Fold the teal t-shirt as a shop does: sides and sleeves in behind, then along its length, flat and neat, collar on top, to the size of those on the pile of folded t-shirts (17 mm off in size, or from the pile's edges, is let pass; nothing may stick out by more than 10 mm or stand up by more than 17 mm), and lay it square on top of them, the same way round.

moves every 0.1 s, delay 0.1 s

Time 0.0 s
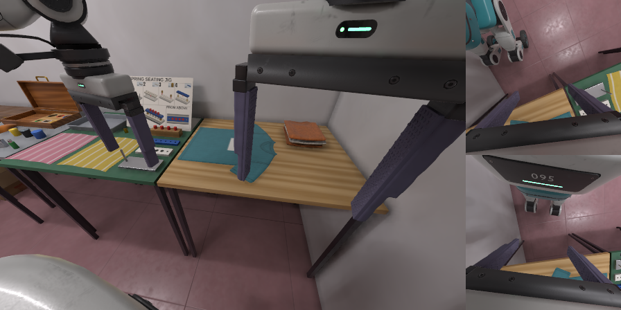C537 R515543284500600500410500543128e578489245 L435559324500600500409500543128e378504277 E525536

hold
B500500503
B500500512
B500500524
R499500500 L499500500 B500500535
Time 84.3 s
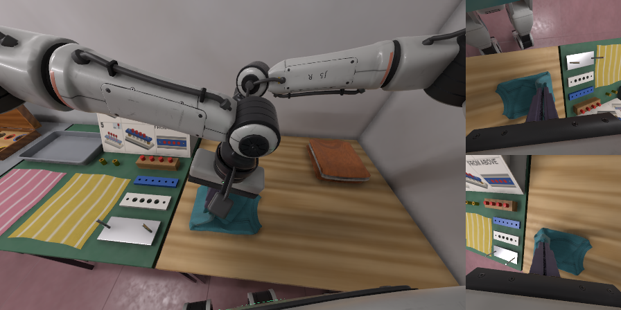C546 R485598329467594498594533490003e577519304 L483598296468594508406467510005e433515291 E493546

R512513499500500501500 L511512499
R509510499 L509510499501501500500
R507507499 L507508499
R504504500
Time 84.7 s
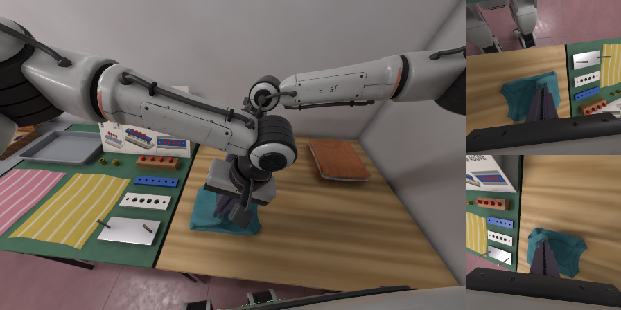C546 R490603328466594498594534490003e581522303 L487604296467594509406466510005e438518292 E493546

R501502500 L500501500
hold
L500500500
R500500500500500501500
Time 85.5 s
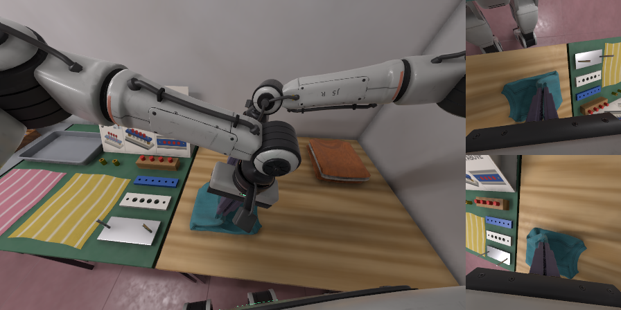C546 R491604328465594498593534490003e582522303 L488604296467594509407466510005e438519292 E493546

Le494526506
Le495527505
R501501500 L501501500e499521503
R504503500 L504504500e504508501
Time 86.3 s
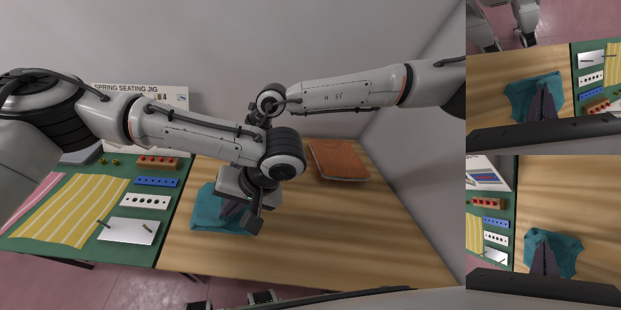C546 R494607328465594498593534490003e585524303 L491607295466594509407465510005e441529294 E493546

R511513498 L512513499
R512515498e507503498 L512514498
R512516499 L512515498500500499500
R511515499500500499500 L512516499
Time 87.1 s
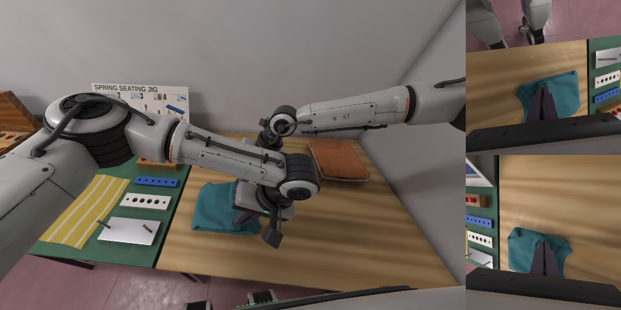C546 R504621327467594498594533490003e591529301 L501621294468594509406467510005e450539294 E493546

R507511499e503505499 L507511499e506509499
R505509499 L505509500e505506499
R504507500 L503507500
L502503500
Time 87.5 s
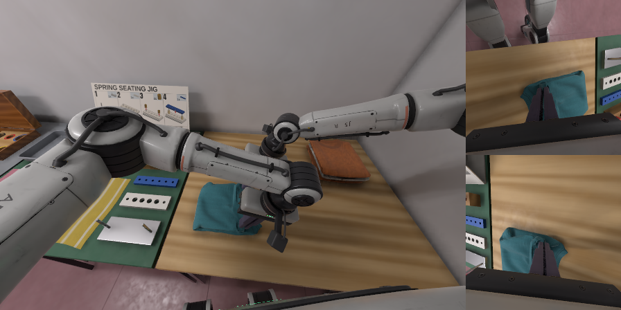C546 R506624327467594498594533490003e592531301 L503625294468594509406468510005e452541293 E493546

hold
hold
R498500500500500500512 L499500500500500500510
R497499500500500500527 L497499500500500500525
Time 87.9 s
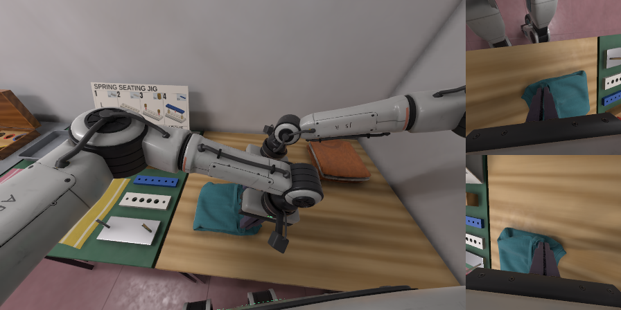C546 R507625327467594498594533490003e592531301 L504625294469595509406468510005e452541293 E493546

R496498500 L496499501
R496498501 L496499501
L498499500
R501500500
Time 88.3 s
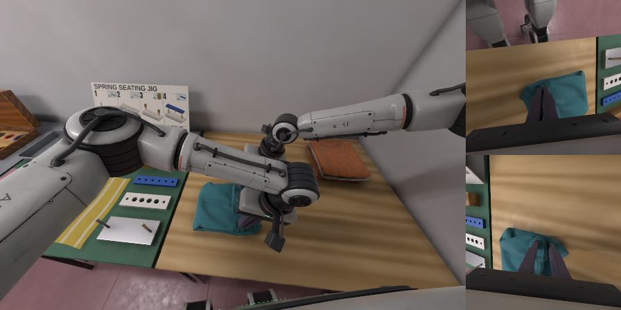C546 R505624327467594498594533490030e591530301 L502624294469595509406468510005e451541293 E493546

R503500499 L502500499
R504500499 L504500500
R505500500500500498500 L505500500500500499500
R506500500500500496500 L506500499499500497500
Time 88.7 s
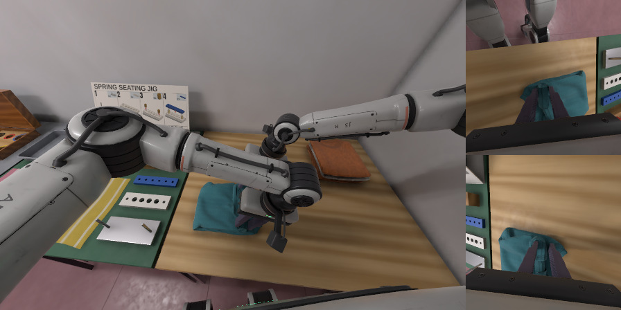C546 R507624327468595498594532490030e592530301 L504624294469595509406468510030e452541293 E493546

R507500499500500495500 L507500499499500495500
R508500499499500495500 L508500499500500495500
R508499499499500495500 L509499499500500495500
R508499499500500494500 L509498499499500494500
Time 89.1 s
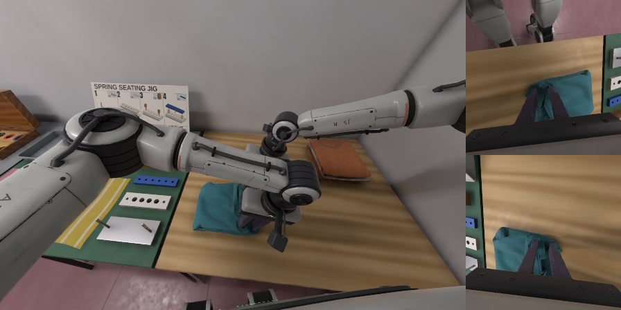C546 R510624326475597497596525490030e590528301 L507624294476597508404475510030e450542294 E493546

R507498499500500494500 L507497499499500494500
R506495499499500494500 L506496499499500494500
R505489500499500495500 L505490499499500494500
R504483500499500495500 L503483500500500495500
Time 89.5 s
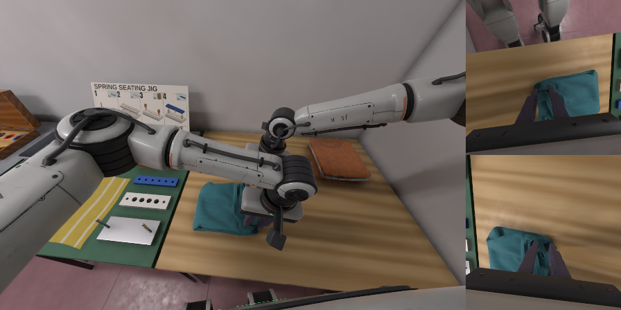C546 R513621326483599497598516490030e588525302 L510622293485599507402485510030e446541294 E493546

R499479500499500495500 L499478501500500496500
R493475500499500495500 L494475501500500496500
R484472502499500495500e478482504 L484472501500500495500e472484502
R476471503498500496500e471483506 L476471502500500495500
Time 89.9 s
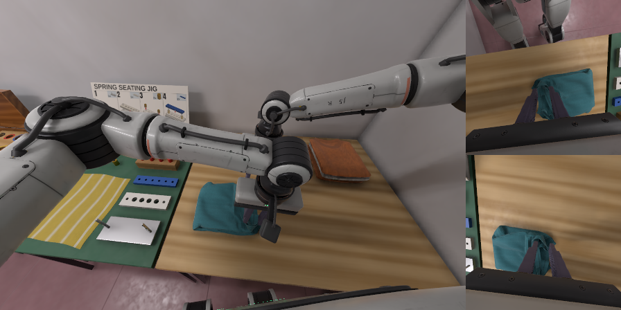C546 R510611327491599495599509489030e582519303 L507611294492599507401491510030e437536295 E493546

R472477503498499496500 L472478503500500496500
R472485503499500497500 L471486503500500498500
R471491504499500498500 L471491503500500498500
R471493504499500498500 L471493502501500498500
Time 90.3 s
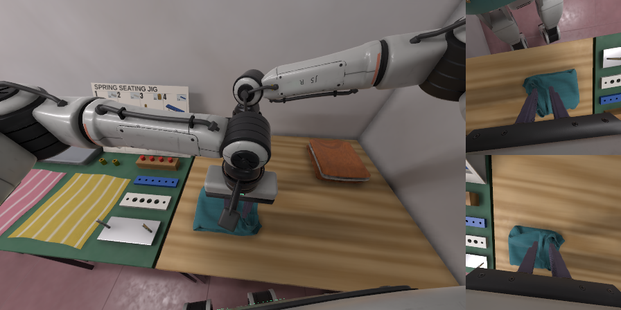C546 R498604328496600493599504489030e567516305 L495604295498600508401497510030e421533293 E493546

R470495505499500498500 L470495502
R470496505 L470496502500500499500
R472498505500500499500 L471497501
R472498505500500499500 L472498501500500499500
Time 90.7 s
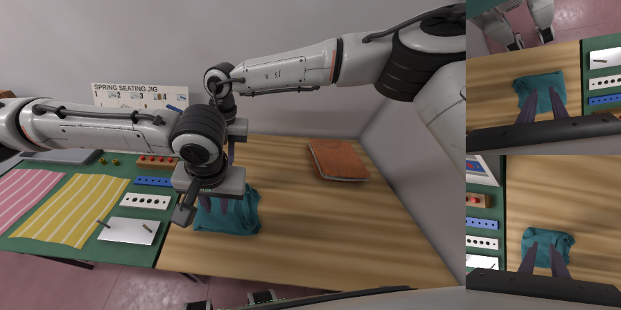C546 R485602330498600491599501489030e553518307 L482602295500600509401499510030e406533288 E493546

R473498505 L473498501
R476499505 L475499500
R479500505500500500500 L479500500e479496488
R483500504 L482500501500500500500e483497489
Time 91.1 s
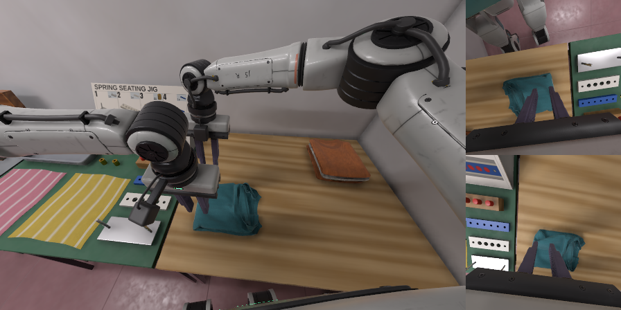C546 R474601332499600491599500489030e541520306 L471601296501600509401500511030e395533283 E493546

R490500502 L490500501
L497500500
hold
hold
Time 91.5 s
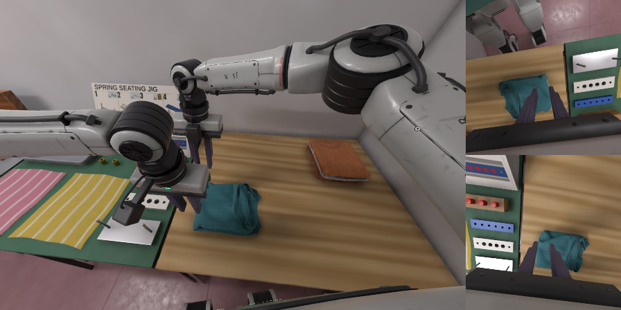C546 R471601332499600491599500489030e538521306 L468601296501600509401500511030e392533281 E493546

R503505500501500500497 L505505500499500500497
R506511498501500500492 L511510500499500500492
R509515497501500500500 L515515500499500500500
R511517497502500500495 L517517500499500500487
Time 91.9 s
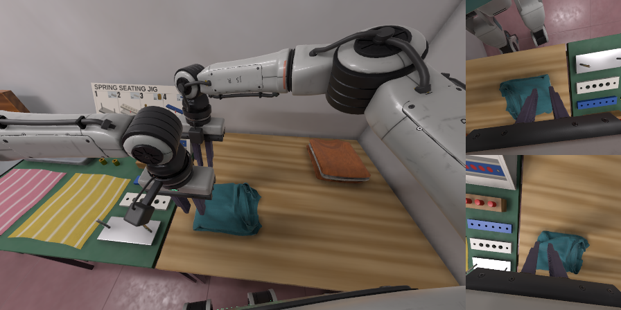C546 R474605332499600492599500489022e541522306 L472605296501600508401500511030e396535284 E493546

R512519497 L519518500
R513521497501500500496 L521519500499500500496
R514522498 L521521499
R515521497501500499497 L521521499499500500497
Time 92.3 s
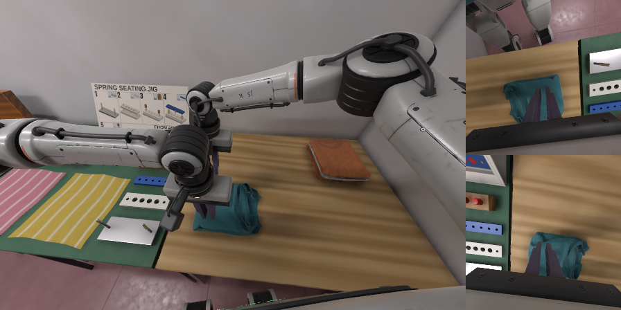C546 R479614331499600494599500490012e547524308 L481614296501600506401500511013e406540288 E493546

R515520497 L522520499
R515520498500500500500 L522519499
R515518498 L520518498
R514516498 L518516498
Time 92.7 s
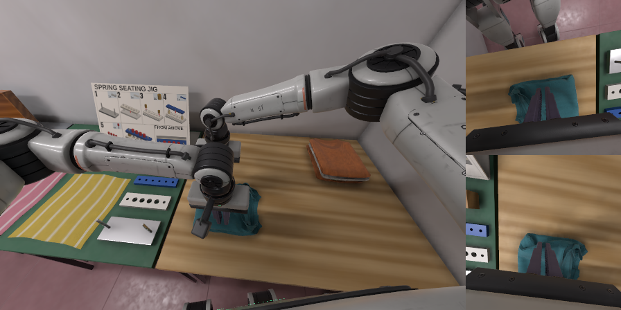C546 R486623330499600495599500489009e552527309 L490622295500600505401500511009e415546292 E493546

R512514498 L516514499
R510511499500500500503 L513511499500500500503
R510507499500500500497e506498500 L510507499500500500503
R510504499 L508503499501500499503
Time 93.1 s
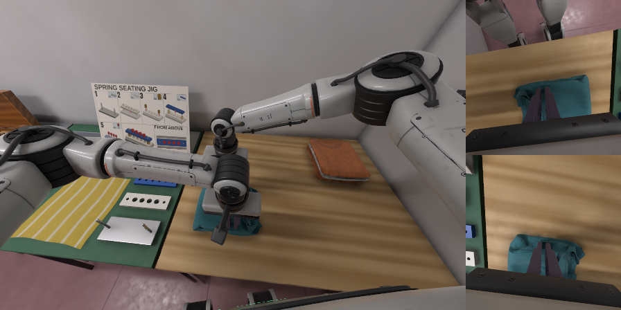C546 R491628329499600495599500489012e555528309 L496627295500600505401500511009e422549293 E493546

R510502499500500500496 L507502499501500499497
R512502498 L507502499500500500495
R513502499 L508502499
R513502499 L509502499
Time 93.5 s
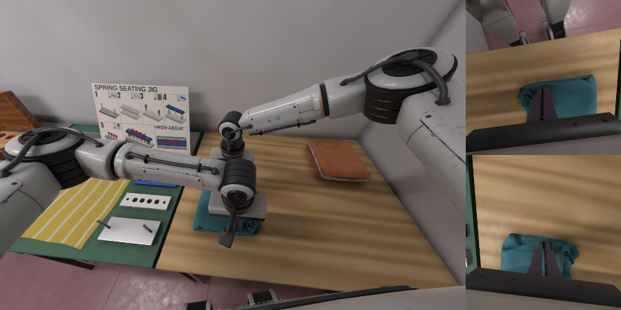C546 R496629328499600495599500489006e559528309 L499628294501600505401500510003e425550293 E493546

R513502498 L509502499
R514502498 L509502499e509499501
R514502499 L509502499e509499501
R514501499 L509502499e509500501
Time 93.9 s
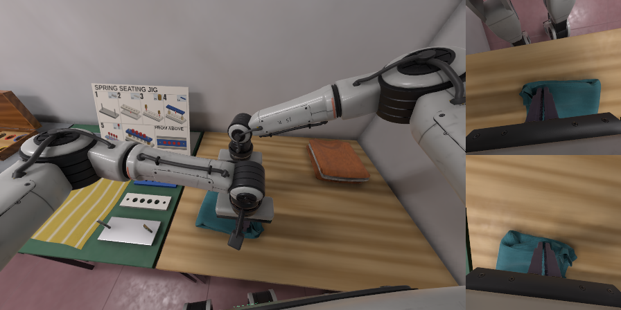C546 R502630328499600495599500489006e565527309 L503630294500600505401500510005e429551294 E493546

R514501498 L509502499
R514501498 L509502500
R513501499 L508502499
R512502499 L508502499
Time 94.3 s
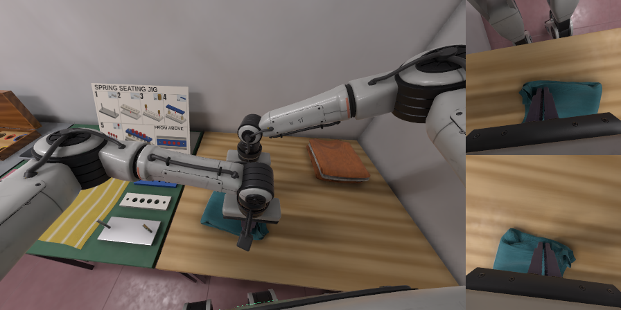C546 R508630327499600495599500489006e570526308 L507630293501600505401500511005e433551294 E493546

R511503499 L507502500
R510503499 L506503499
R506504499 L504505499
R502506500 L501506500
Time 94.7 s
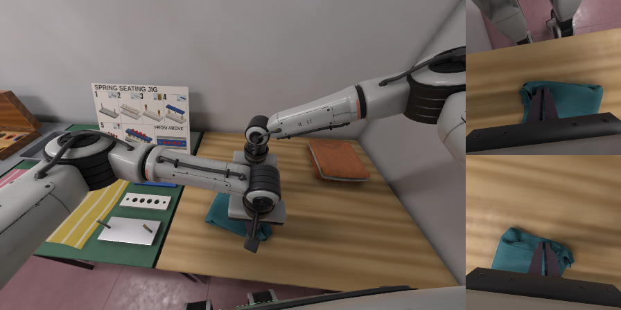C546 R512631327499600495599500489006e573526307 L510632293500600505401500510005e435552294 E493546

R501505500
hold
hold
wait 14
R501499500 L500494500
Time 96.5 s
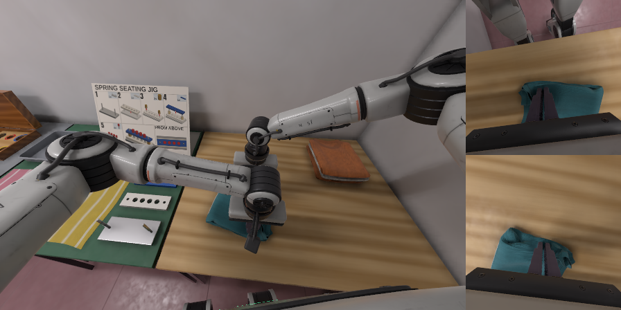C546 R512632327499600495599501489006e573527307 L510632293501600506401500511005e435552294 E493546

R501493500 L499483500
R501487500 L498475501
R500482499 L495471501
R499479500 L487469501
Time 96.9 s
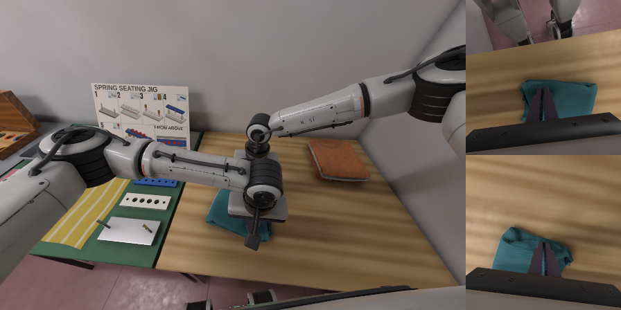C546 R512627327499600495599500489006e574524306 L509624293501600505401500510005e433547294 E493546

R499478501 L478468502
R499477501 L470471503e471480498
R498477501e500487496 L465476503
R498477503 L464481503
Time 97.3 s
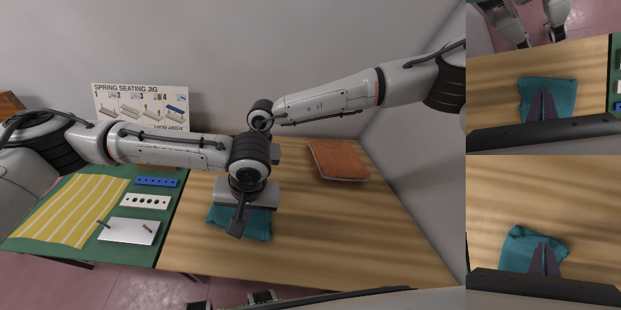C546 R512617327499600495599500489006e576518304 L499610294501600506401500510005e421539293 E493546

R497477503 L464486503
R497480502 L465491503
R497482503 L467493503
R498485503 L471496503
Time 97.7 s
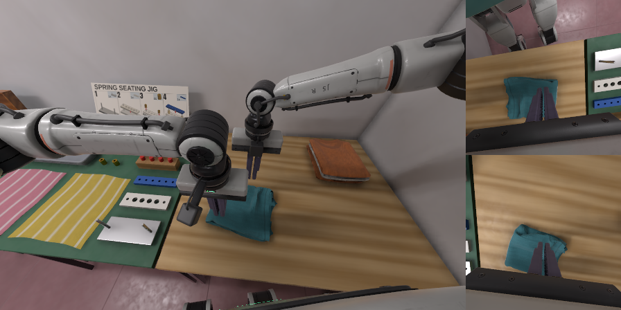C546 R510608328499600495599500489006e576514303 L483604295501600506401501511005e405537288 E493546

R498488503 L477498503
R499494501 L487500501
hold
hold
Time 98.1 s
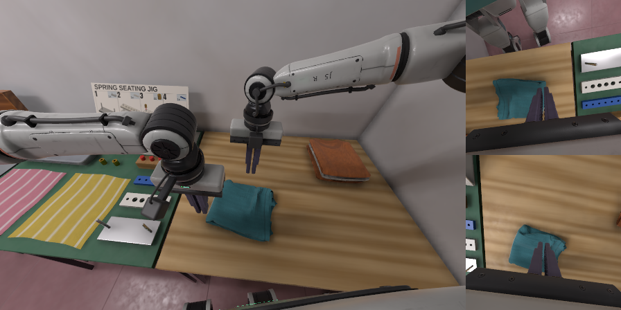C546 R510603329499600495599500489006e575513303 L475604296501600505401500511005e399537285 E493546

R500500500
R501500500
R503501499500501500500
R507503498
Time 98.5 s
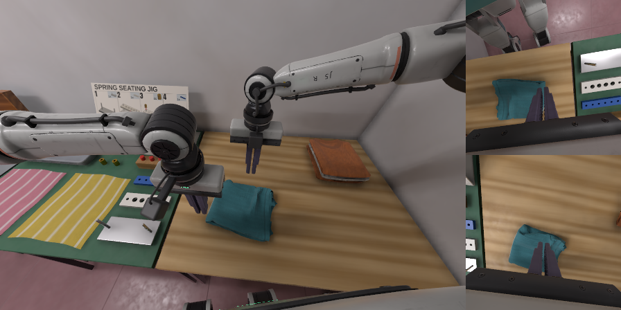C546 R510604329499600495599500489006e576513303 L475604296501600505401500511005e400537285 E493546

R510504497500502500500
R513506497500504500500
R515508496500504500500
R516510495500504500500
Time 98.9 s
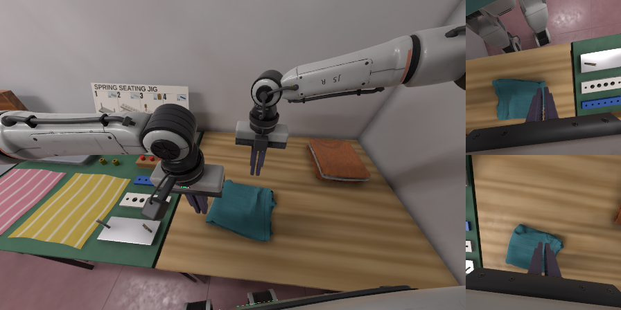C546 R515606328499600495599500485006e581514301 L475604296501600505401500511005e400537286 E493546

R516511495500505500500
R516513495500505500500
R515515495500505500500
R514517495500505500500
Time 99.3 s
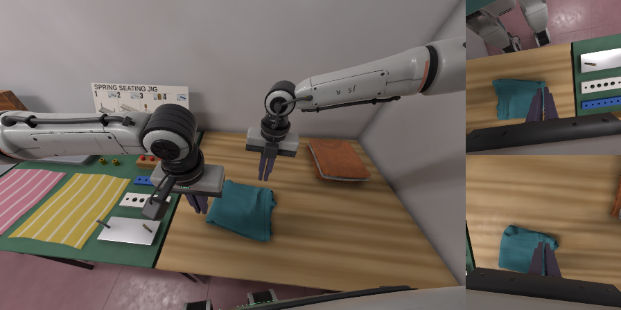C546 R522611325499600495598500478006e587516299 L475604296501600505401500511005e400537285 E493546

R511518495500505500500
R509520495500505500500
R507521497500504500500
R506521498e503516503
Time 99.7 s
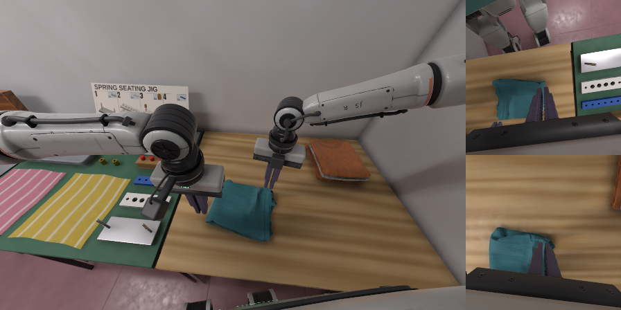C546 R527619323498600495596501471006e590519299 L475604296501600505401500510005e400537285 E493546

R505520498500501499500e504517503
R503519499e501513503
R502516500e500509502 L500500500
R501514499e498505502
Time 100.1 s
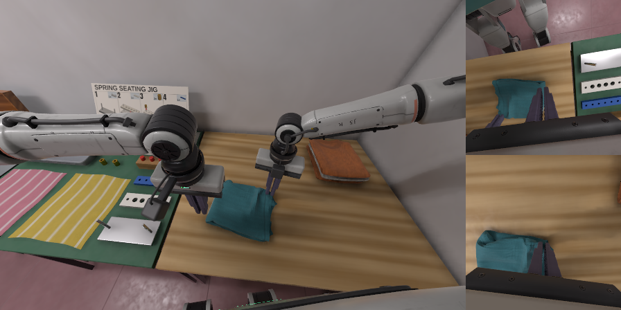C546 R528628323499600495595500469006e590526301 L475604296501600505401500510005e400537286 E493546

R501511500
R501508500
R500505500
hold
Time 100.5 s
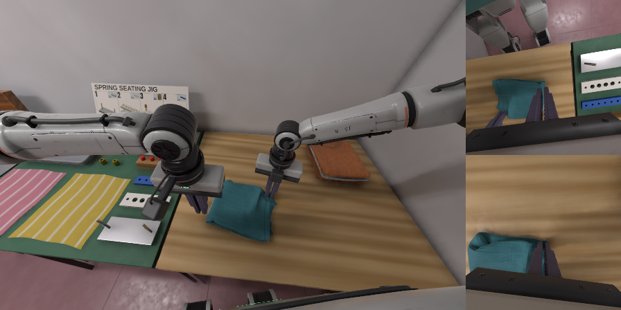C546 R529632323498600495595500469006e590527301 L475604296501600505401500510005e400537286 E493546

hold
R501496500499500499504 L500502501500501499505
R500489500499500498509 L500503502499503498510
R499482500499500498500 L500503503499504498500
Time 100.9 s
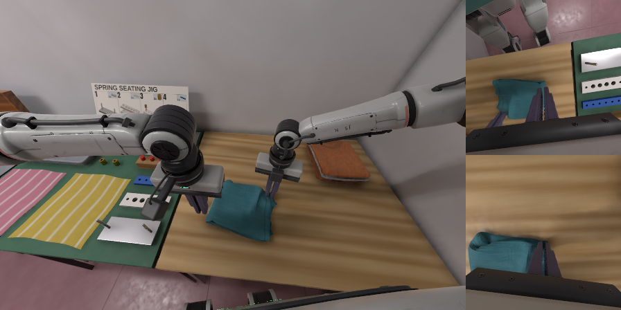C546 R529630323500600495595499469006e589526301 L475604296502600505401502513005e399538285 E493546

R498477500499500498515 L500504503500504498516
R493474502499500497500 L500506504500505497500
R485474504499500497521 L500507504499505497506
R476475508499500497500 L500507504499505497500
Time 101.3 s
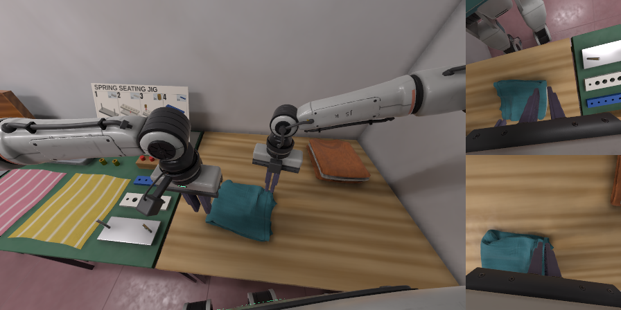C546 R525619324503600493595495469014e586521301 L475607298506600504402506519027e396540284 E493546

R470478511499500497518 L500507504500505497505
R467486511499500497500 L500507505500505497500
R467495510499500498505 L500507505499504498505
R466499509500500498500 L501507505499504498500
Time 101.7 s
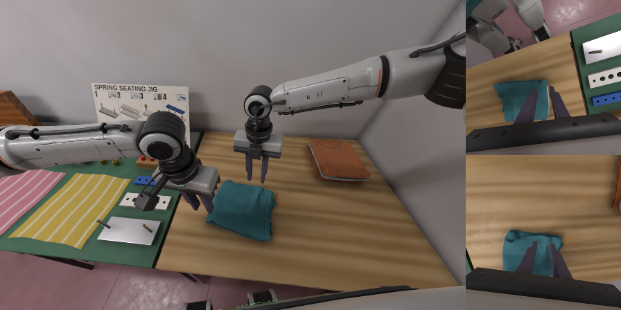C546 R511612328508599492595490469037e571519306 L475610300511599502404510526037e395543282 E493546

R467501509500500498500 L501508504500504498500
R467502509 L499507504500503498500
R468503508 L500506504
R471504507500500500500 L501506504
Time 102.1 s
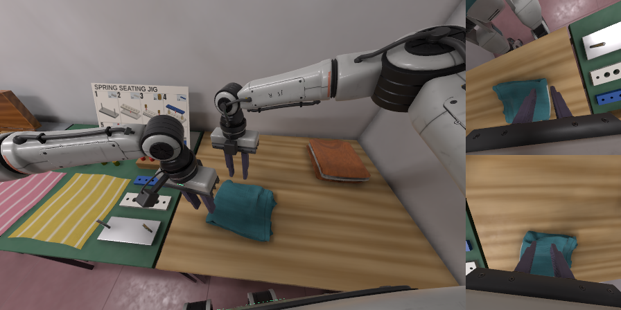C546 R497613332510599491594488469037e555523308 L475613302513599501406512531037e394545282 E493546

R474504506 L500506503
R478504505 L500504502
R484503504 L500503502
R491502503
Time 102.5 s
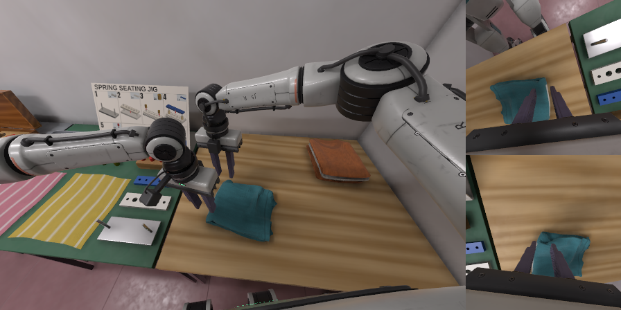C546 R487615334510599491594487469037e545526308 L475615303513599501406512531037e394546282 E493546

hold
hold
hold
R500501500 L500501500
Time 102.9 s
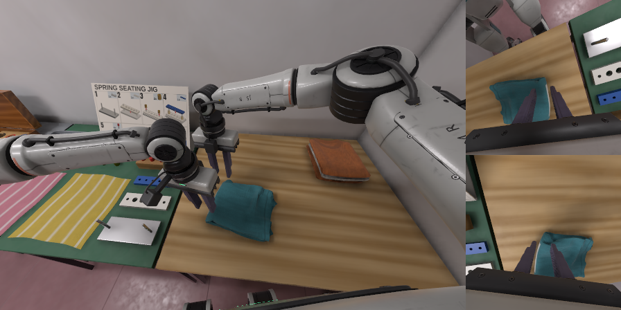C546 R486615334510599491594488469037e544527308 L475615303513599501406512531037e394546282 E493546

R500503500 L500503500
R500506499 L499506501
R499509499 L499509501
R499511499 L499511501
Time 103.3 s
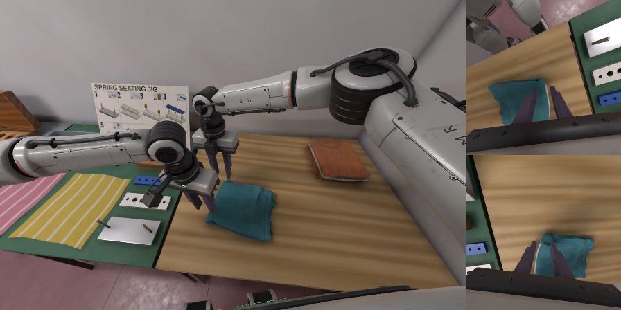C546 R486617334510599491594488469037e544528308 L475618303513599501406512531037e394548282 E493546

R499512500 L499512501
R499513500 L499513501
R499515500 L499514501
R500515500 L500515500
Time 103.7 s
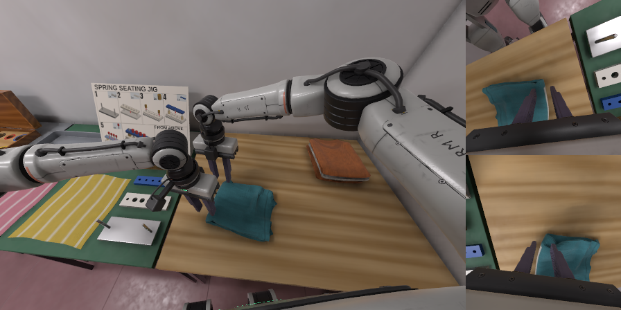C546 R486623334510599491594488469037e543532308 L475623304513599501406512531037e394551281 E493546

R500514500 L501515500e501504500
R500514500 L500514500
R500513500 L500513500
R500512500 L500511500
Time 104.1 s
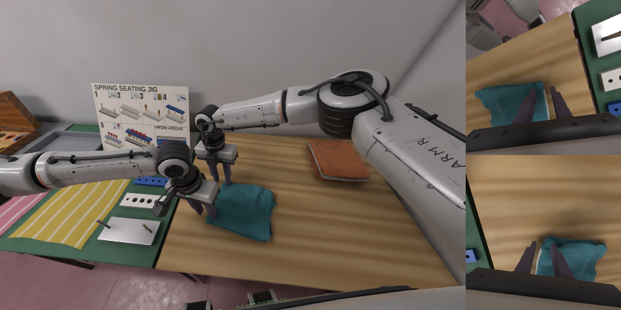C546 R486630334510599491594488469037e542535309 L475630304513599501406512530037e394553281 E493546

R500509500 L500509500
R500506500 L500507500
R500505500 L500505500
hold
